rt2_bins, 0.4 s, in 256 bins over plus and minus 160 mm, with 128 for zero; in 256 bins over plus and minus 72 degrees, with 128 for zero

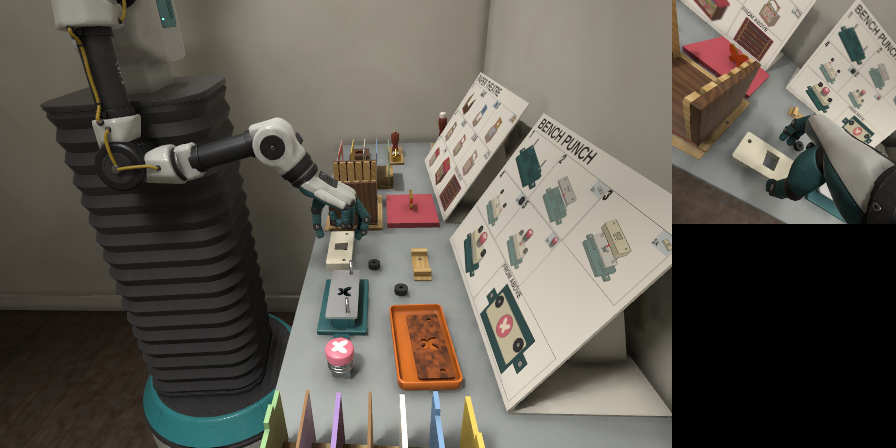R 417 -270 54, 0 0 -100, 100 -7 0, 62, tips 15 8 124, 24 85 125, 6 85 126, -10 40 66, -21 39 59. Base. Camera 439 -998 460, -3 88 -47, 100 0 -7

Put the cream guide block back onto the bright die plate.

0 128 128 120 128 128 128 90 128 128 128 128 128 128 128 128 128 128 128 128 128 128 128 128 128 128
